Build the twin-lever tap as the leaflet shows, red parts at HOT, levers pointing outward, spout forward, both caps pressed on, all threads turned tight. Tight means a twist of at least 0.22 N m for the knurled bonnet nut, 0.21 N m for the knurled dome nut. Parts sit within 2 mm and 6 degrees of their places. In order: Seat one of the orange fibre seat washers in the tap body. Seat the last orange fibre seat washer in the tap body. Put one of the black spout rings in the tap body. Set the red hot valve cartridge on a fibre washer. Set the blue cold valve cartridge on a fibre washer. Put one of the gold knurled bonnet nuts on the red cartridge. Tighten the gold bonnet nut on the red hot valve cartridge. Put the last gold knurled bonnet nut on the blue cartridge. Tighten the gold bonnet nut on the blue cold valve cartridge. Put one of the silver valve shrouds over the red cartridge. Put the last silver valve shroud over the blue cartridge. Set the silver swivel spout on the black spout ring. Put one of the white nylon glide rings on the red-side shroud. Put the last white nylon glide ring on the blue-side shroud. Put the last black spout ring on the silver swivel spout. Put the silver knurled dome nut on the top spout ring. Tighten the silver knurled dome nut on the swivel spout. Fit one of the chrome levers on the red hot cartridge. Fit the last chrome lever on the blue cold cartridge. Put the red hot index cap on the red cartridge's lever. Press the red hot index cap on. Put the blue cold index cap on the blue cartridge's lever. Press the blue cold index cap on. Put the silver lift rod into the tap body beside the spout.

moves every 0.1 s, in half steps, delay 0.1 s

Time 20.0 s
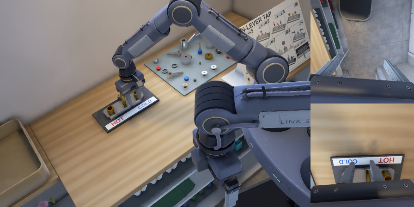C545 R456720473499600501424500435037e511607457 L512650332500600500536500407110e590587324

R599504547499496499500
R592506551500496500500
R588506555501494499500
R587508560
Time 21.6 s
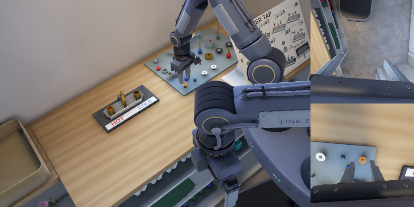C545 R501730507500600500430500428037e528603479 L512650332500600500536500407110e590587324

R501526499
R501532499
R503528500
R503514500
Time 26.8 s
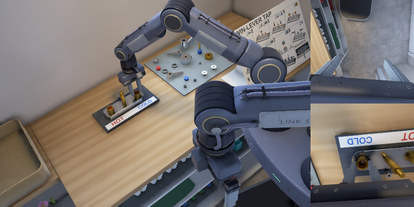C545 R446729494500600500419500441037e502622466 L512650332500600500536500407110e590587324

R533466520
R555470535500502500500
R572476549
R584482557
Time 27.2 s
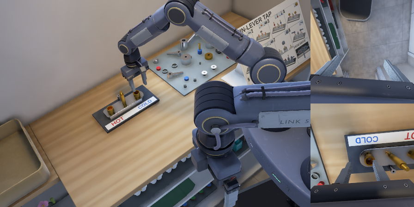C545 R454723500500600500419500441052e508615469 L512649332500600500536500407110e590587324

R588486558
R587488557500502500500
R587492557
R588494558500502500500
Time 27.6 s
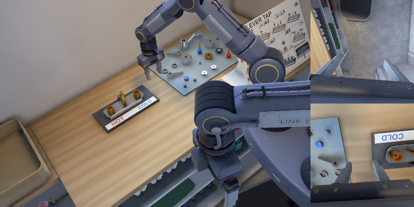C545 R475720514500600500418500442052e518609476 L512649332500600500536500407110e590587324

R587496557
R588496558
R588496558500502500500
R588498558
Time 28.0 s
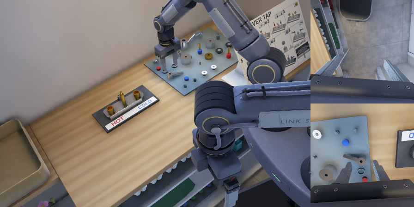C545 R493720527500600500418500443052e526606482 L512649332500600500536500407110e590587324

R588500558
R588500558
R587500557500502500500
R588500558
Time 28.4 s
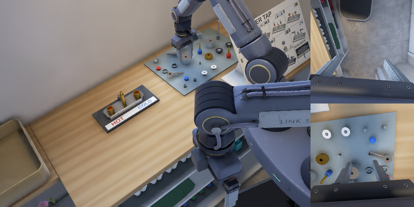C545 R512720540500600500417499444052e532606488 L512649332500600500536500407110e590587324

R588502558
R589504560501502499500
R589504557
R587504557
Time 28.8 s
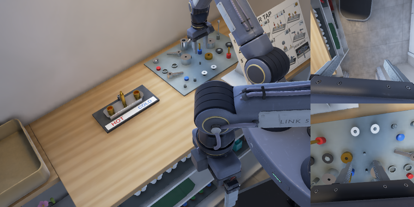C545 R530721553500600500417500445052e537610495 L512649332500600500536500407110e590587324

R587508557500502500500
R587510557
R588512558
R585514555
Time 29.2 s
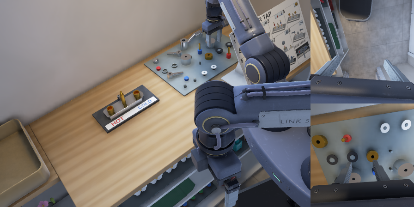C545 R549724566500600500416500446052e543616505 L512649332500600500536500407110e590587324

R574518547
R561520541501502501500
R542522528
R526520516
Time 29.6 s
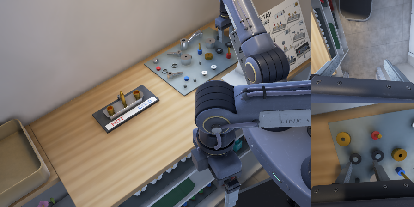C545 R561728574500600500416499446052e549624512 L512649332500600500536500407110e590587324

R511512505
hold
hold
hold
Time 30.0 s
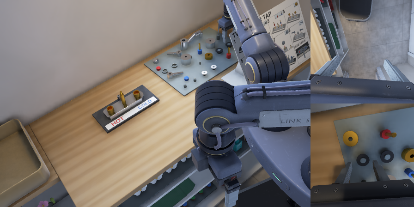C545 R563730575499600500416499446052e550626513 L512649332500600500536500407110e590587324

hold
R500514497
R498528496
R500534497
R501530499
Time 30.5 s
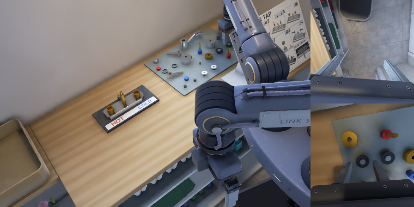C545 R563734575500600500416500446052e550629514 L512649332500600500536500407110e590587324

R501516499501500499500
hold
R501498499
R503498500500500500481
